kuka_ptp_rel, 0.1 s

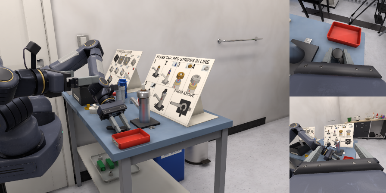R joints 41 -20 -22 135 67 85 50, 299 -281 260, 80 60 -7, 60 -80 -5, 110. L joints 6 61 48 114 55 -25 66, 431 -147 18, 33 -69 -65, -90 -44 0, 34. Torso joints 461. Base. Camera 320 -995 377, 23 94 -26, 97 -24 -4

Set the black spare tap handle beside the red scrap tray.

L: PTP_REL {A1 -0.03, A2 -0.03, A3 -0.03, A4 -0.01, A5 0.07, A6 0.02, A7 -0.02}
L: GRIP(74.5)
